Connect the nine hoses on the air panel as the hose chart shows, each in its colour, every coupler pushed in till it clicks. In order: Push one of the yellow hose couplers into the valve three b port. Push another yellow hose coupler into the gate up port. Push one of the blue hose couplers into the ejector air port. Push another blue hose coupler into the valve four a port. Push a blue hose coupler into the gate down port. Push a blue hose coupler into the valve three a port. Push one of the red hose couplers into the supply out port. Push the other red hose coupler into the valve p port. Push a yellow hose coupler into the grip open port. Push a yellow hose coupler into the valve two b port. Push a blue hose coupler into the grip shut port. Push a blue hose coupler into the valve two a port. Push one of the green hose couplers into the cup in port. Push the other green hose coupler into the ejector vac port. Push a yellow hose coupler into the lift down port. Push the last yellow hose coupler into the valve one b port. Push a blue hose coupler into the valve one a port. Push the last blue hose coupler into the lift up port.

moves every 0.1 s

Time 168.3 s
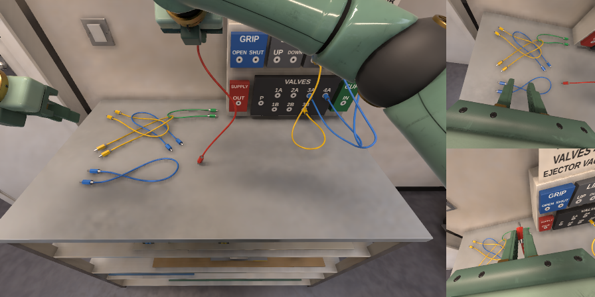C546 R486537368501558582600500499012e552524302 L418564331507582557599500489028e365530249 E500546

R505529461496501500500
R505533456495502500500
R506535453495502500500e513502501
R507536453496502500500e511498500
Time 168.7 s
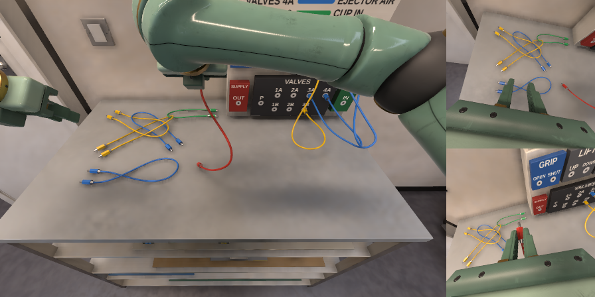C546 R488551349502562579600501497012e559528303 L418564331507582557599500489028e365530249 E500546

R510537454495503500500e509499500
R513539457494503499500e508500500
R518541462494503499500
R525542467494503500500
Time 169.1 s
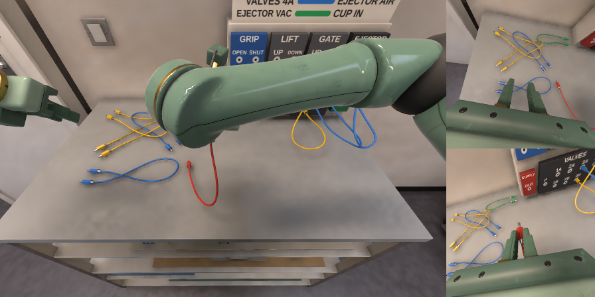C546 R494567334505566575600500494012e563528303 L418564331507582557599500489028e365530249 E500546

R531543474493503501500
R536543482493503500500
R540542489493504500500e535526498
R543540494493504500500e540531494
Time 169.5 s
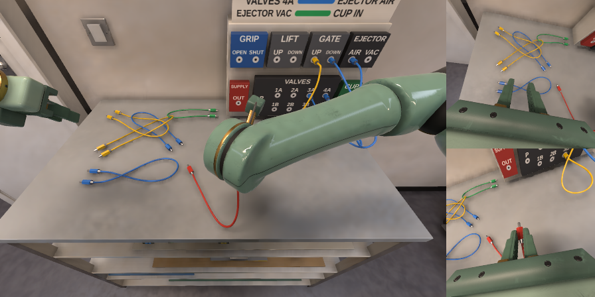C546 R509585325507573568599500489012e576536302 L418564331507582557599500489028e365530249 E500546

R544539498493504500500
R544538499494503501500
R540534499495503501500
R536531500495503500500
